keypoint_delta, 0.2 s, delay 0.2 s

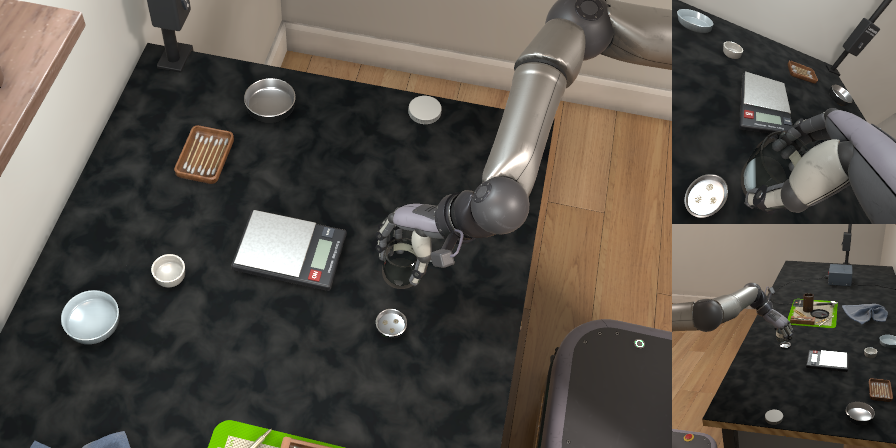R 81 1125 713, -25 94 -23, -67 0 74, 43, tips 13 3 105, 17 58 105, 3 60 105, -11 53 102. Camera 1214, 0 82 57, 100 0 0

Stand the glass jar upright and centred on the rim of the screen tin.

R497501484490499509509499486t499526497i500485496m500493498r501496499
